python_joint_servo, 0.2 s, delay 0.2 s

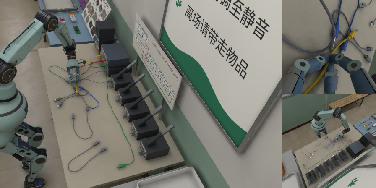R joints -37 50 94 138 -71 40, 390 142 20, -2 -74 -68, -88 -30 36, 0, tips 0 -8 148, 7 5 149, -4 3 147. Torso joints 258. Base. Camera 128 -1348 1358, 34 64 -69, 93 -36 13
arm.servo_j([-0.641, 0.876, 1.634, 2.402, -1.246, 0.703])
arm.gripper.move(0.000)
arm.move_thumb(0.000, -0.008, 0.148)
arm.move_index(0.007, 0.005, 0.149)
arm.move_middle(-0.004, 0.003, 0.147)
torso.move(0.258)
base.move(0.000, 0.000, 0.000)

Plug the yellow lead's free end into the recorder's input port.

arm.gripper.move(0.006)
arm.move_thumb(0.000, 0.007, 0.140)
arm.move_index(-0.011, -0.006, 0.136)
arm.move_middle(0.012, -0.007, 0.136)
